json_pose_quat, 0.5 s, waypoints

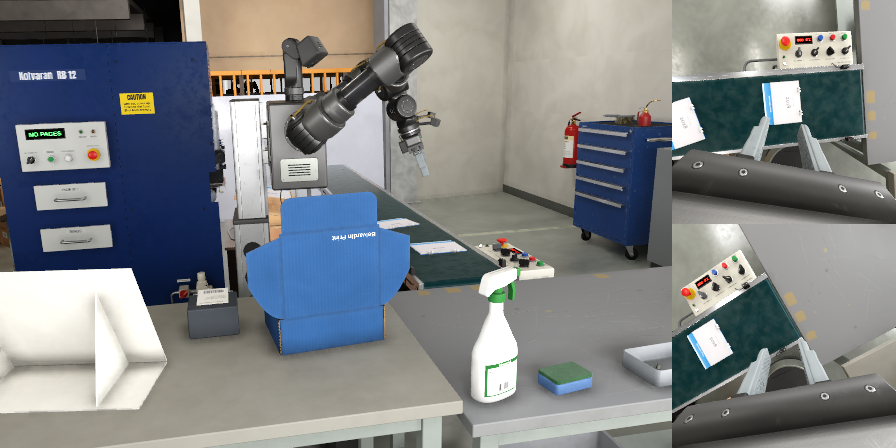R 433 -225 352, 33 -8 -94, -24 -97 0, 40. L 526 143 350, 33 -8 -94, -25 -97 0, 40. Base. Camera -62 -2011 626, 11 97 -23, 99 -12 -3
{"right": {"position": [0.433, -0.225, 0.352], "rotation": [0.021, 0.977, -0.121, 0.174], "gripper": 0.040}, "left": {"position": [0.526, 0.143, 0.350], "rotation": [0.022, 0.977, -0.122, 0.170], "gripper": 0.040}, "base": [0.000, 0.000, 0.000]}

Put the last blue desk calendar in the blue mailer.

{"right": {"position": [0.455, -0.160, 0.317], "rotation": [0.012, 0.990, 0.102, 0.092]}, "left": {"position": [0.535, 0.217, 0.319], "rotation": [0.015, 0.989, 0.104, 0.100]}}
